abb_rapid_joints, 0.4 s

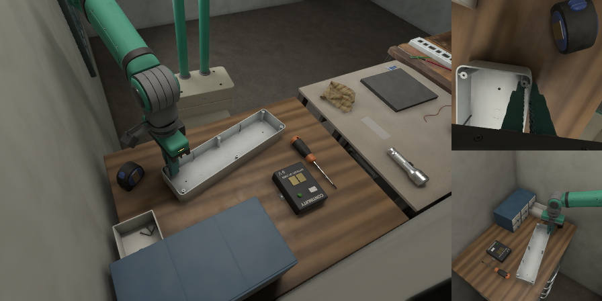R joints 76 97 -108 96 95 -71 -91, 561 -335 22, 0 0 -100, -95 -33 0, 8. Camera 955 -360 613, -55 25 -80, 35 94 6
MoveAbsJ [76.2,96.6,-108.4,96.4,94.8,-70.8,-90.6], vmax, fine, tool0;
g_MoveTo 8.3;

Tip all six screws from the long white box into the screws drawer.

g_MoveTo 5.3;
